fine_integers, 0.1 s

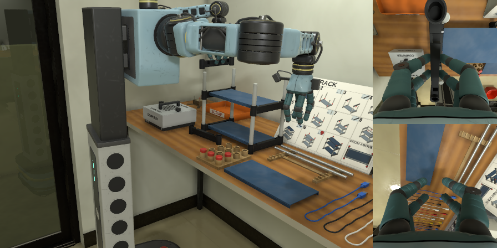R 399 -360 998, 0 0 -100, 91 42 0, 27, tips 19 -22 131, 19 21 131, -19 21 131, -19 -21 131. L 443 215 1094, 0 0 -100, 16 -99 0, 10, tips 19 13 130, 19 -13 130, -19 -12 130, -19 13 130. Base. Camera -323 -1116 1297, 40 86 -31, 91 -42 1
39885,-36005,99838,16879,26467,18,2669,1859,-2166,13126,1857,2123,13094,-1857,2087,13073,-1857,-2111,13073,44318,21518,109415,31279,2595,40,952,1859,1321,12950,1857,-1251,13020,-1857,-1248,13004,-1857,1324,13000,0,0,0

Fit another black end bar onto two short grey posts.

39895,-35997,99834,16881,26473,29,2698,1859,-2161,13129,1857,2197,13090,-1857,2121,13082,-1857,-2144,13081,44357,21077,109220,31276,2609,47,0,1858,-428,12087,1857,1739,11222,-1857,1742,11206,-1857,-1670,11204,-7,-23,3
